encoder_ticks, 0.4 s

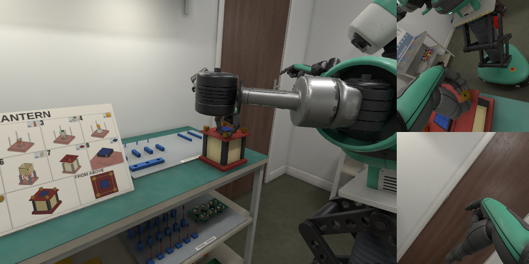R joints 67 96 -48 121 -135 34 -126, 564 -382 329, 65 0 -76, 76 -1 65, 72, tips 16 -12 123, 15 106 123, 6 44 74, -10 40 66, -21 39 59. L joints 100 45 -90 84 128 -96 -97, 469 162 160, 1 -1 -100, 74 67 0, 18, tips 15 -30 124, 24 -63 125, 6 -62 126, -10 -42 56, -22 -42 51. Torso joints 224. Base. Camera -97 763 416, 74 -61 -30, -63 -78 4
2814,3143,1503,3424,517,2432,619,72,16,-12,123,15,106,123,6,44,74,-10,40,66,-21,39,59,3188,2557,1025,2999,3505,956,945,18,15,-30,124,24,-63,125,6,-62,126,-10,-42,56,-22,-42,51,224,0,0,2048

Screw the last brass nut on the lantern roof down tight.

2814,3143,1503,3424,519,2431,618,72,16,-12,123,15,106,123,6,44,74,-10,40,66,-21,39,59,3201,2519,1009,2965,3503,898,868,3,14,-42,120,23,-56,123,6,-54,122,-10,-44,55,-22,-42,51,223,0,0,2048
